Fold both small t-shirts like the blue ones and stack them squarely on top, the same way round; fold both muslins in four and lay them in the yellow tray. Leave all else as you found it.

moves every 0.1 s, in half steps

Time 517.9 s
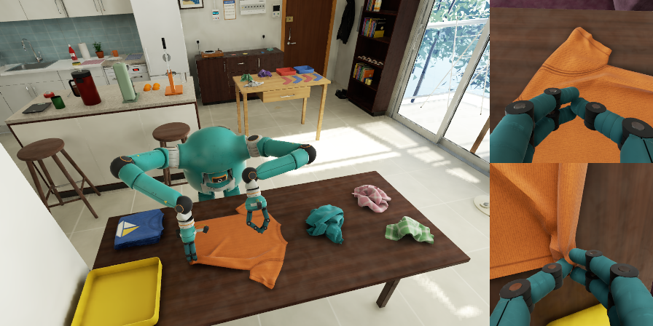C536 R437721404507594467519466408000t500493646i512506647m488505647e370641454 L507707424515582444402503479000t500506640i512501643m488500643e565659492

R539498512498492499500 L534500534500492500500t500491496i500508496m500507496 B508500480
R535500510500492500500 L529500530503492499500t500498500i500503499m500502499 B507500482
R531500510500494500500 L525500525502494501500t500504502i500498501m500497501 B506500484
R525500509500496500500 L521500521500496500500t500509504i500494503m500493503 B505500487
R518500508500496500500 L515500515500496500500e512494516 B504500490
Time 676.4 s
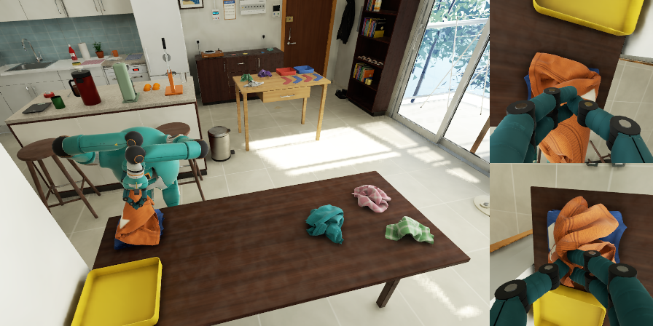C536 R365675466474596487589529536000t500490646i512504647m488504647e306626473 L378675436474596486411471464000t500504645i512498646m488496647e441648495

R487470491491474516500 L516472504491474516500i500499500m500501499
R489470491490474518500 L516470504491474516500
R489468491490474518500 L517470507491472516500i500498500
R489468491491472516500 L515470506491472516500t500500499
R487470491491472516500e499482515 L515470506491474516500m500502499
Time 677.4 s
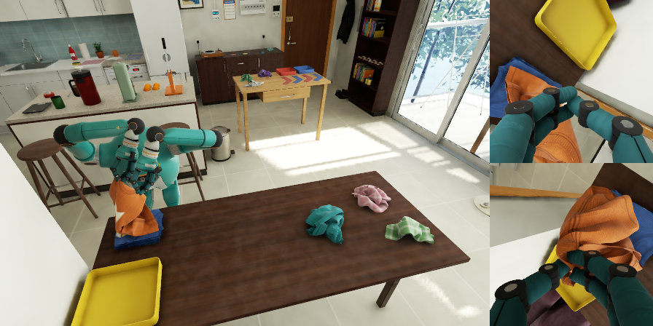C536 R359658459464581453551559563000t500490646i512504647m488504646e306617481 L386658438464580453449441438000t500504644i512498645m488497646e456645512

R493460480482472508500 L507458508482474508500t500500499
R494462478482472508500e478494499 L510460508484472509500
R494462478482474508500e478498495 L509460509484472509500i500498501
R493460480482474508500e478498495 L507460508482474508500
R492456482483474511500e474496497 L507458508482474508500
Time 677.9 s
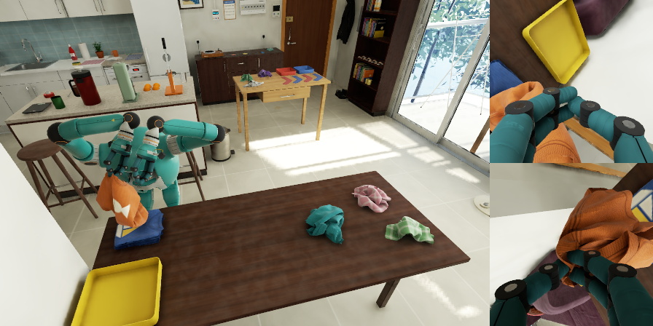C536 R358647453473569432530573562000t500490646i512504647m488504646e300615482 L388646440472568432470427439000t500505644i512498645m488497646e459641518

R494458483483474511500e474496497 L507460508482474508500
R494458483482474508500e471496495 L507460508483472506500
R493458480482474508500e466498495 L507460508483472506500
R491458479482474508500e464498494 L505458507482474508500t500500501i500497501
R496448477483474506500e465498497 L504448505484476505500t500501500
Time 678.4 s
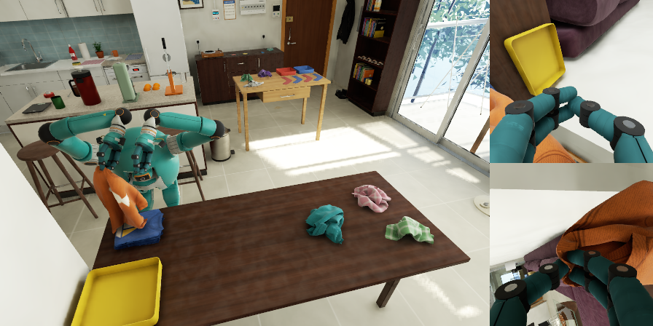C536 R356635447487554417509584553000t500490646i512504647m488504646e292614480 L390635442487554417491416447000t500505644i512498645m488497646e458637521

R499438477483476502500e467498498 L502438505484476500500t500500499
R500434475484478500500e467500498 L498434504485476499500t500500499e468476475
R500432475484478500500e467500498 L498432504484476500500t500499500i500499500e465482467
R500432475484476500500 L499434502484476500500e463482468
R500432475482476499500e469508490 L501432503482476499500
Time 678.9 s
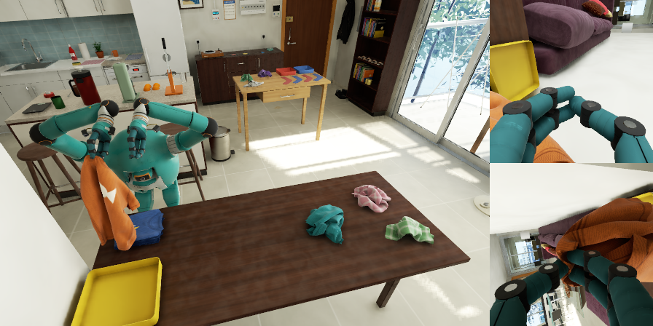C536 R357617440506541409498591541000t500490646i512504647m488504646e283613480 L391617443506541409502409459000t500506644i512495646m488498646e449631515

R499432477482478499500e478520479 L499432502483478498500i500501500
R499440477485478499500e484524475 L499436502485478499500
R500462484489486499500e489516483 L499462502489486499500
L499486502
hold
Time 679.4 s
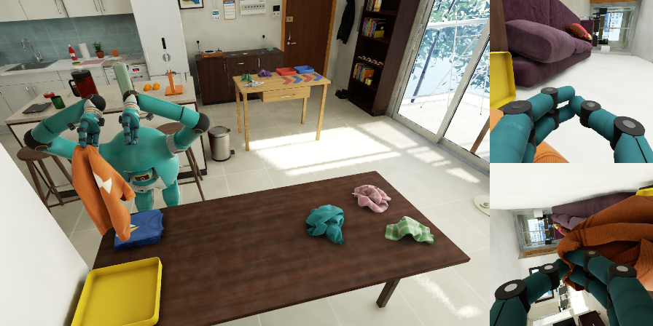C536 R357604436519531407494595530000t500490646i512503647m488504646e279617476 L391604443519531407506405470000t500506644i512496646m488498646e442624514

Li500501500
hold
hold
hold
Li500502500
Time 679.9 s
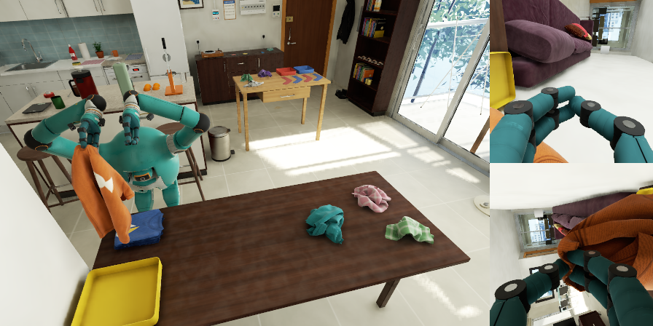C536 R357604436519530407494595530000t500490646i512503647m488504646e279617476 L391604443519531407506405470000t500506644i512496646m488498646e442625514

Li500502499
hold
hold
hold
hold
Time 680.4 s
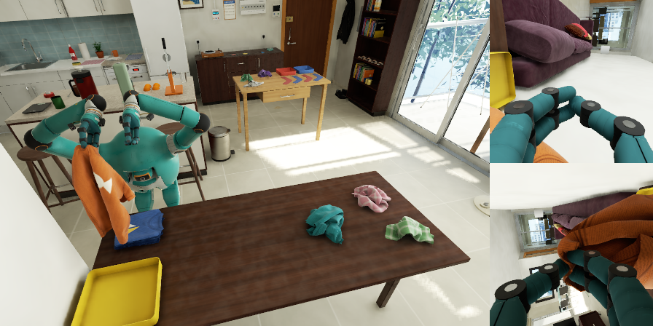C536 R357604436519530407494595530000t500490646i512504647m488504646e279617476 L391604443519531407506405470000t500506644i512497646m488498646e442625514

hold
Li500502500
hold
hold
Li500502499
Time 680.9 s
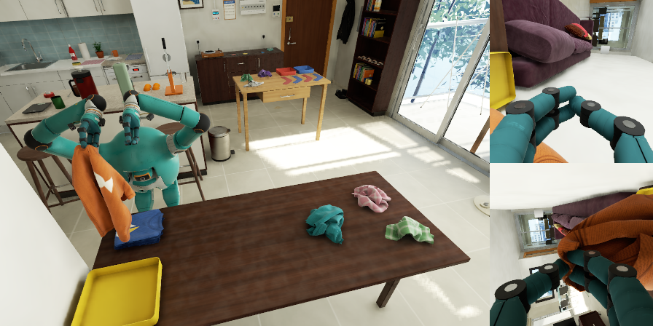C536 R357604436519530407494595530000t500490646i512504647m488504646e279617476 L391604443519531407506405470000t500506644i512497647m488498646e442625514

hold
hold
hold
hold
hold
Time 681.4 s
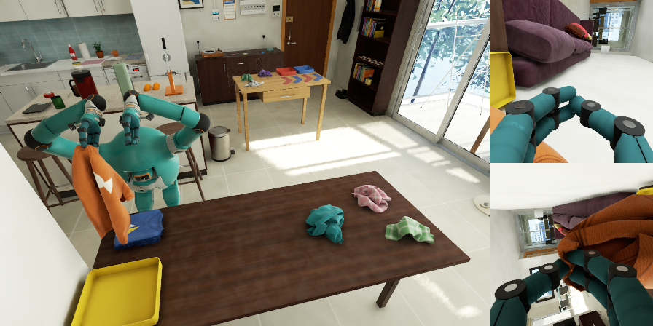C536 R357604436519531407494595530000t500490646i512504647m488504646e279617476 L391604443519531407506405470000t500506644i512497646m488498646e442625514

hold
hold
hold
hold
hold
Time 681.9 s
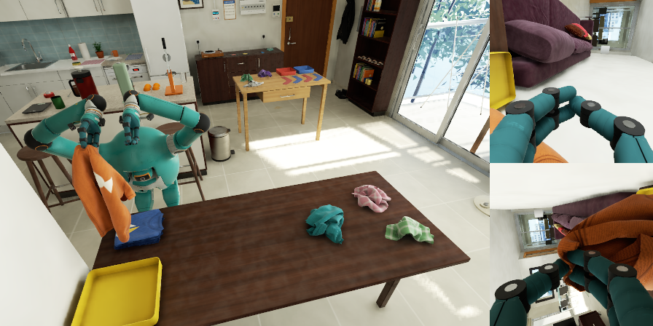C536 R357604436519531407494595530000t500490646i512504647m488504646e279617476 L391604443519531407506405470000t500506644i512497646m488498646e442625514

hold
hold
Lt500498499
hold
hold
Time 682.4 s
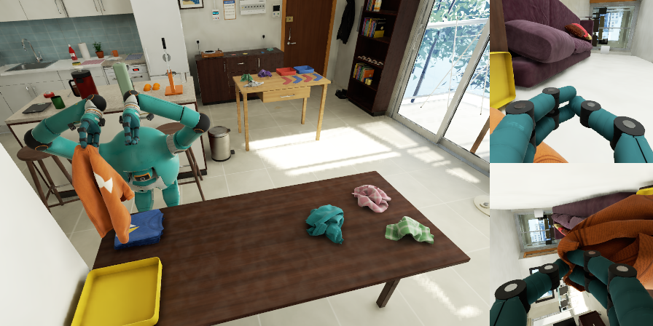C536 R357604436519531407494595530000t500490646i512504647m488504646e279617476 L391604443519531407506405470000t500506644i512497646m488498646e442625514

hold
hold
hold
R500498500
R499490502e506500494 L499490502e495500488
R500476504e512494491 L498474504e493494480
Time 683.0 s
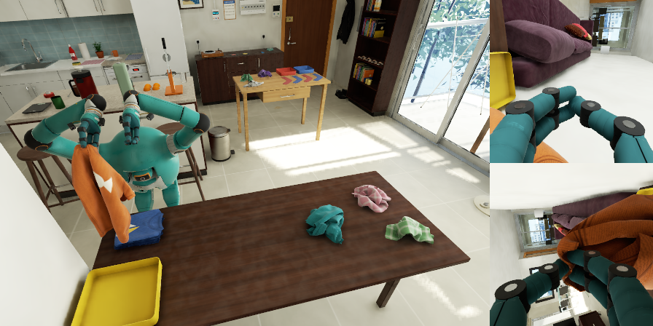C536 R357603436519530407494595530000t500490646i512504647m488504646e280617475 L391603443519531407506405470000t500506644i512497646m488498646e442625513

R500462504e514482492 L499460502e490482481
R500448504e514472496 L500448504498500499500e489472487
R501444503e512468500 L500444504e489466491
R501452503e506466501 L499452502e491464495
R499460502497500501500e502466501 L500460500e496464500
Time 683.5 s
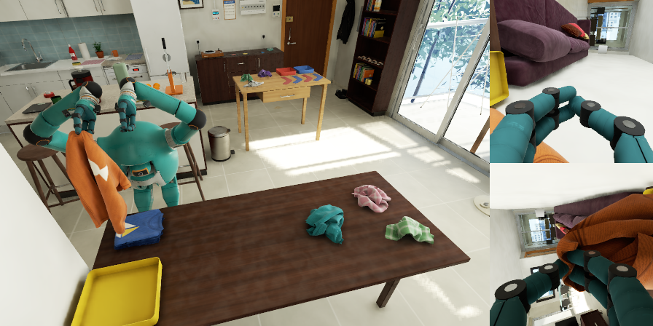C536 R357590437520530407494595530000t500490646i512504647m488504646e283610475 L391590444519530407506405471000t500506644i512497646m488498646e439617510

R499458502e501464503 L499458502e496464500
R500456500e503464504 L499456502e495462502
R500456500e503462504 L499458502e497462505
R500462500e503464504 L500460500e497462505
R501466498e501466503 L502466496e498466504
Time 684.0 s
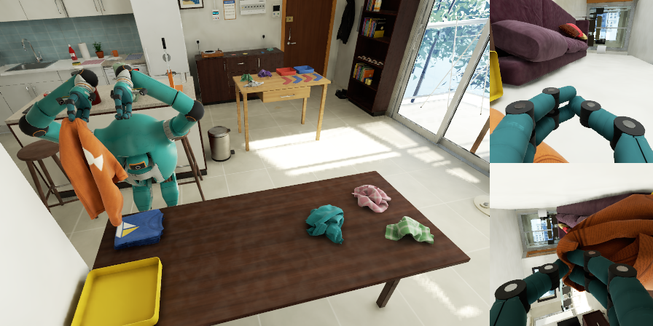C536 R356579438519529406494596529000t500490646i512504647m488504646e284600476 L391579445519530406506405471000t500506644i512497646m488498646e438607511

R502480492502500501500e497472501 L502480492e503472504
R503498490503500499500e498490495 L501498489502500501500e503488499
R502508492503500499500 Le503504495
L500508496
L499496502
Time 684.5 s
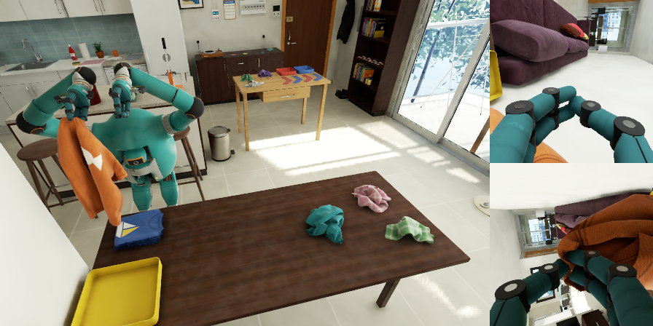C536 R357578435519531407494595531000t500490646i512504647m488504646e283597475 L391578443519531407506405470000t500506644i512497646m488498646e439604510

hold
hold
hold
hold
B500502500
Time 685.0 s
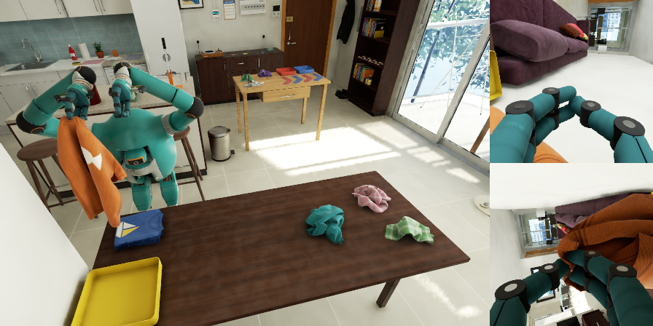C536 R357577436519531407494595530000t500490646i512504647m488504646e283597475 L391577443519531407506405470000t500506644i512497646m488498646e438604510

B500505500
B500508500
B501510500
B501512500
B501514500
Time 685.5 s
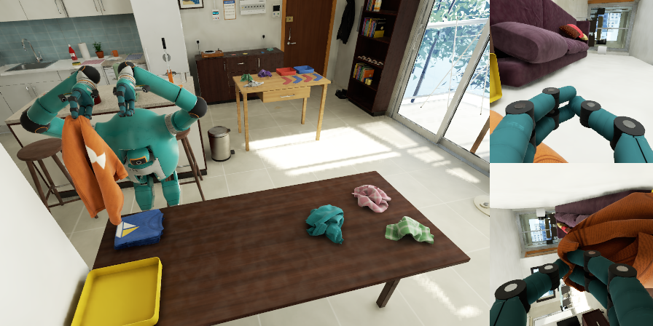C536 R361577437519531407494595530000t500490646i512504647m488504646e288597476 L395577444519531407506405470000t500506644i512497646m488498646e443604511

B500516500
B501518500
B501521500
B501523500
B501525500
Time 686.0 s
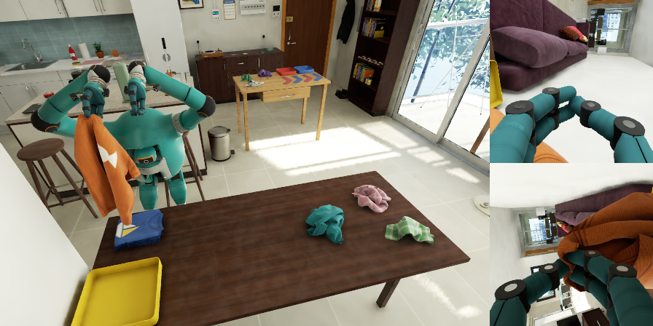C536 R371577438519531407494595530000t500490646i512504647m488504646e298597477 L405577445519531407506405470000t500506644i512497646m488498646e453604513

B501526500
B501528500
B502530500
B502532499
B502533499
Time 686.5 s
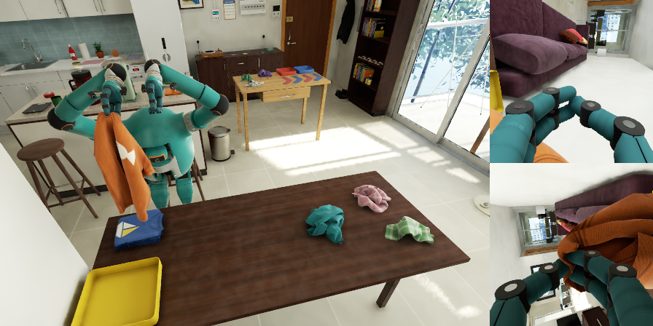C536 R387577441519531407494595530000t500490646i512504647m488504646e313597480 L421577448519531407506405470000t500506644i512497646m488498646e468604515

B501534500
B501535500
B502537500
B502538500
B502539500
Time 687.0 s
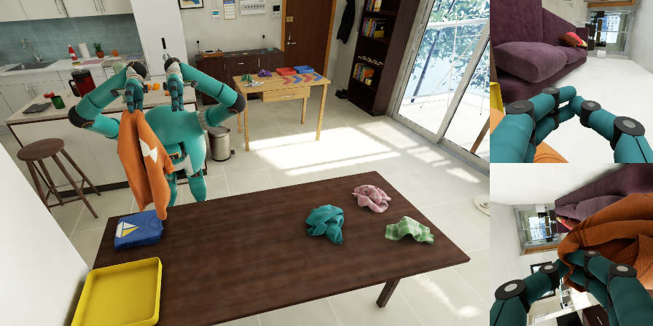C536 R406577444519531407494595530000t500490646i512504647m488504646e332597483 L440577451519531407506405470000t500506644i512497646m488498646e487604518

B502539500
B502540500
B502540500
B502540500
B502541500
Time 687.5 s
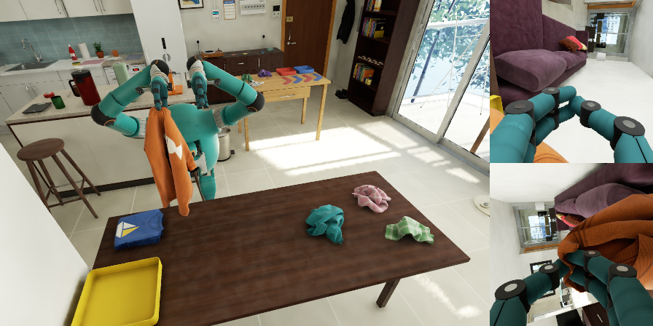C536 R427577447519531407494595530000t500490646i512504647m488504646e354597486 L461577454519531407506405470000t500506644i512497646m488498646e509604521

B502541500
B501541499
B501540499
B502539500
B502539500
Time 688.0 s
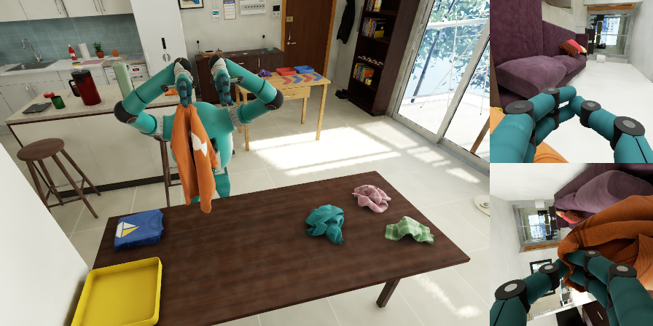C536 R449577451519531407494595530000t500490646i512504647m488504646e375597490 L483577458519531407506405470000t500506644i512497646m488498646e530604525

B502539500
B502538500
B502537500
B502536500
B501534500
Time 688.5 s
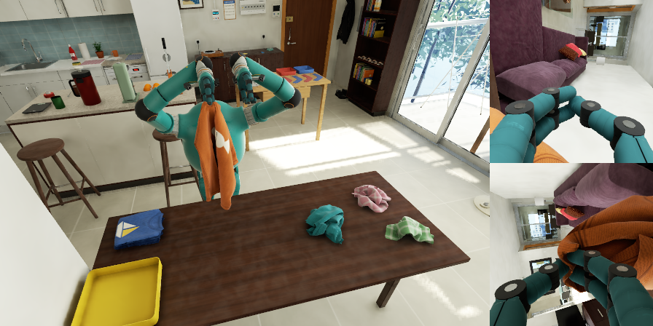C536 R469577454519531407494595530000t500490646i512504647m488504646e395597493 L503577461519531407506405470000t500506644i512497646m488498646e550604528

B501533500
B501532500
B502530500
Lt500498500 B502528500
B501527500
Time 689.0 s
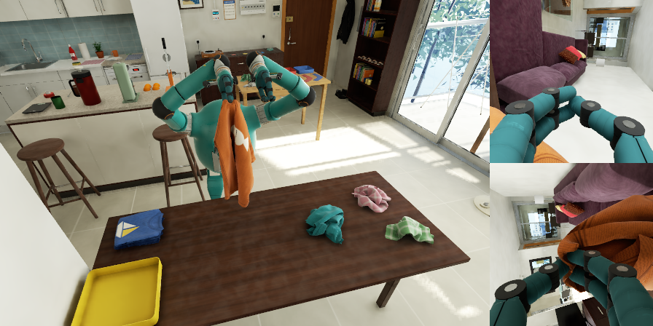C536 R485577456519531407494595530000t500490646i512504647m488504646e412597496 L520577464519531407506405470000t500506644i512497646m488498646e567604531

B501525500
B501523500
Lt500498499 B501521500
B501519499
B501516499
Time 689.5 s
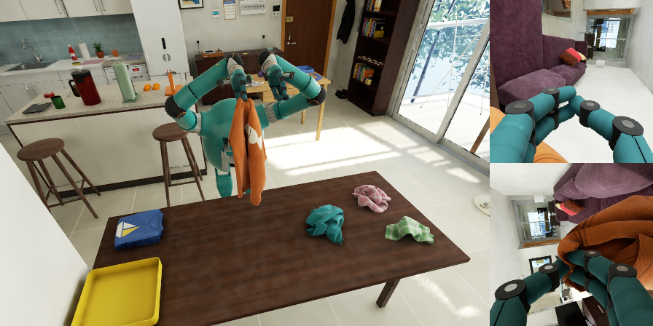C536 R497577458519531407494595530000t500490646i512504647m488504646e424597498 L531577465519531407506405470000t500505645i512497646m488497646e579604532

B501514500
B500512500
B500510500
B500508500
B501505500
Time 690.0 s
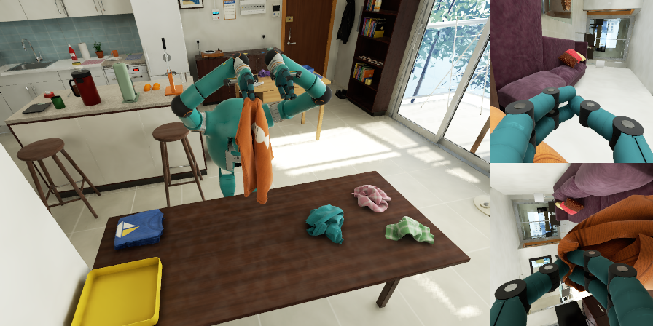C536 R503577460519531407494595530000t500490646i512504647m488504646e430597499 L537577467519531407506405470000t500505645i512497646m488497646e585604533

hold
hold
hold
hold
hold
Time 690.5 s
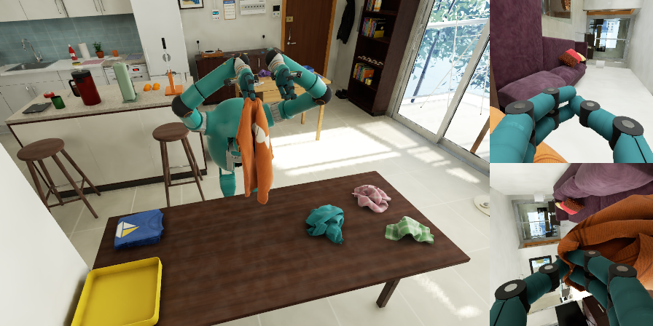C536 R503577459519531407494595530000t500490646i512504647m488504646e430597499 L537577466519531407506405470000t500505645i512497646m488497646e585604533

hold
hold
L500500500
hold
hold
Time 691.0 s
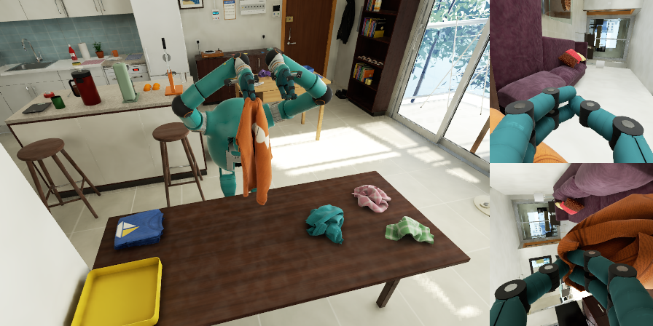C536 R503577459519531407494595530000t500490646i512504647m488504646e430597499 L538577466519531407506405470000t500505645i512497646m488497646e585604533

L500500500
hold
hold
hold
hold
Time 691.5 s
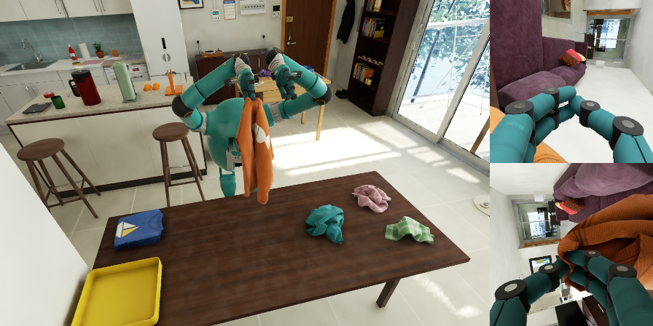C536 R504577459519531407494595530000t500490646i512504647m488504646e430597499 L538577466519531407506405470000t500505645i512497646m488497646e585604533

hold
hold
hold
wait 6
Lm500501500
hold
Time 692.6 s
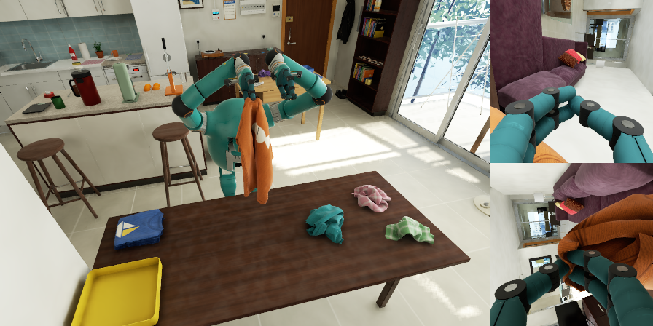C536 R504577459519531407494595530000t500490646i512504647m488504646e430597499 L538577466519531407506405470000t500505645i512497646m488497646e585604533

L503508506494506490500t500509502i500491502m500491502
L507518516488512480500t500532505i500471505m500471505
L512524520485516473500t500550502i500446501m500445501
L511522522486516472500t500550499
L507524520486516472500t500534496i500469497m500469497
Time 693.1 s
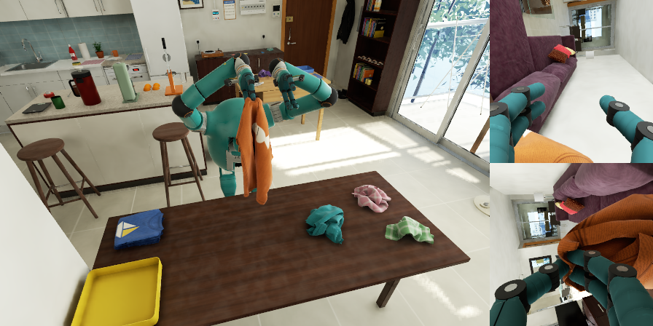C536 R504577459519531407494595530000t500490646i512504647m488504646e430597499 L540581470514518403486403480077t500549649i512454650m488454650e595609538

L507524520486518472500i500483496m500483496
L510524519486518472500m500491498
L512522520486516472500t500501500
L510524519485516473500
L509524521485518473500i500499500
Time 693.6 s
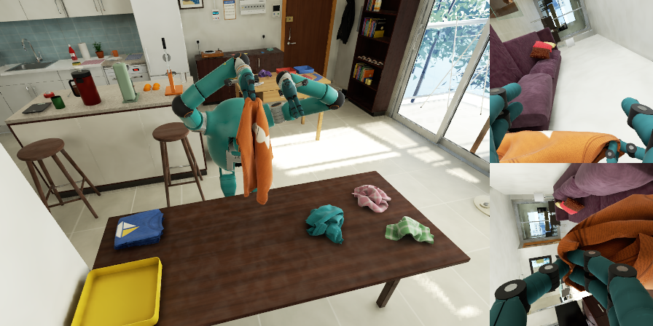C536 R504577459519531407494595530000t500490646i512504647m488504646e430597499 L542587475501502400459409498110t500565646i512438646m488437647e607617549

L509522521486518472500
L510522519486516472500
L510522519485516473500
L510522519485518473500
L510522519486518472500
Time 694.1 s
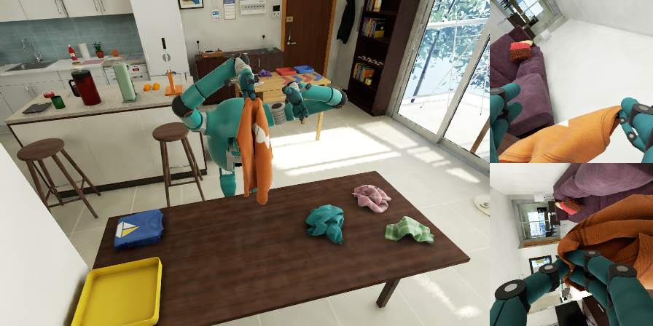C536 R504577459519531407494595530000t500490646i512504647m488504646e430597499 L544592481484490402438423518110t500565646i512437647m488437647e617624568

L510522519484516471500
L510520519483516472500
L509520521485518473500
L509520521486518472500
L510520519486516472500
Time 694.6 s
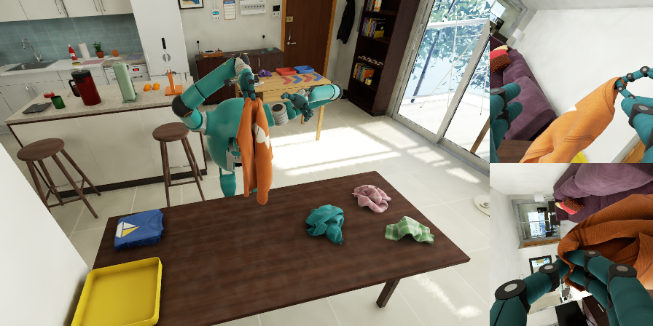C536 R504577459519531407494595530000t500490646i512504647m488504646e430597499 L546598487466482408425446538110t500565646i512437647m488437647e618622593

L510518515489514478500e493498551
L509514509493510484500e503514524
L505508507492508489500e507522508
L503510506494506490500e507524504
L503510506497506489500e507526504
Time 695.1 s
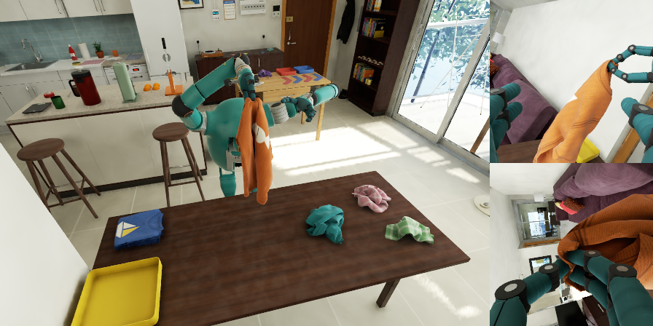C536 R504577459519531407494595530000t500490646i512504647m488504646e430597499 L548602490455481413422461549110t500565646i512437647m488437647e618625600

L503512511493510484500e507530508
L507518516487514479500e505534516
L510522519485516473500
L511522517486516472500
L511520517486516472500
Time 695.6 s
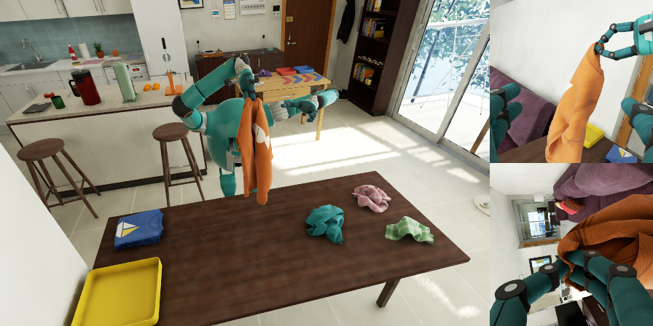C536 R504577459519531407494595530000t500490646i512504647m488504646e430597499 L549606494441483421423484561110t500565646i512437647m488437647e619633604

L511520517485516473500
L506514515488512480500
L503508506496506491500
hold
hold
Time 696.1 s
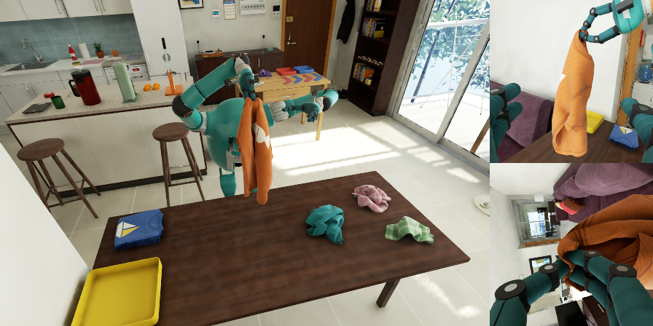C536 R503577459519531407494595530000t500490646i512504647m488504646e430597499 L550609497432486428427500568110t500565646i512437647m488437647e618634607

L498500499500500500500
hold
L500500500
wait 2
R501500498
R500500496 B498500500
R501500494 B496500500
R502498492 B495500500
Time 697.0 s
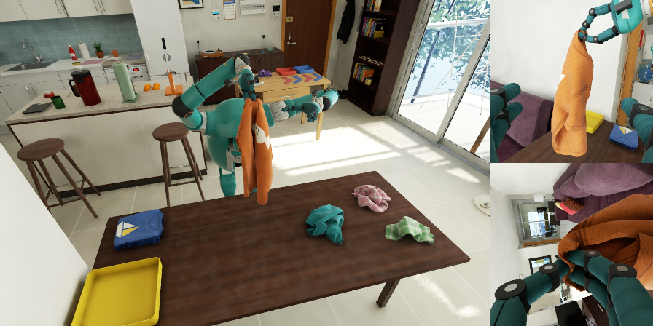C536 R504577459519531407494595530000t500490646i512504647m488504646e430597499 L550610497432486428427500568110t500565646i512437647m488437647e618634608

R503498490 B494500500
R504502484 B492500500
R503502481 B490499500
R503498481 B489499501
R502498480 L499498502 B488500501
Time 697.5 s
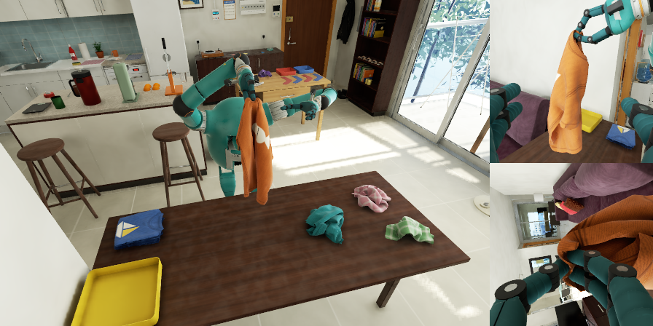C536 R503577459519531407494595530000t500490646i512504647m488504646e430598503 L549609502432486428427500568110t500565646i512437647m488437647e617634612

R505500478 B487500500
R507500474 B487500500
R506500472 B486499500
R505500471 B485499500
R505500471 B484499500
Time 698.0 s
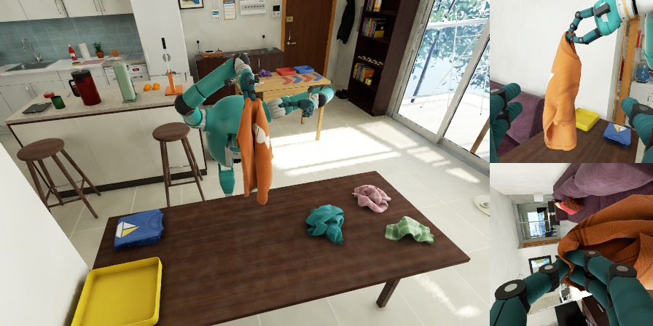C536 R503577459519531407494595531000t500490646i512504647m488504646e430600510 L548609509432486428427500568110t500565646i512437647m488437647e615634620

R506500472 B483500501
R507500470 B483500501
R508500468 B483500500
R507500467 B484499500
R506500469 B484499500
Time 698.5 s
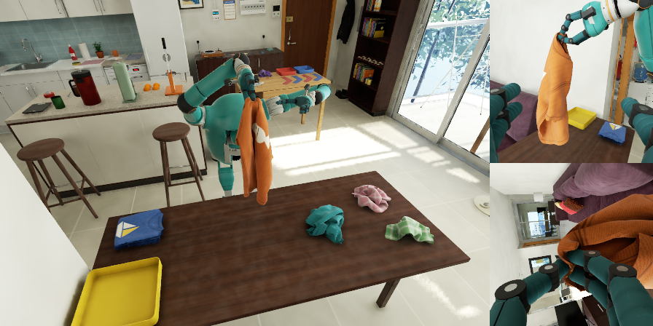C536 R504577460519531407494595531000t500490646i512504647m488504646e431601518 L546609518433486428427500568110t500565646i512437647m488437647e613634629

R505500471 B484500501
R505500471 B484500501
R508500473 B484499500
R506500473 B485499500
R504500472 B487500500
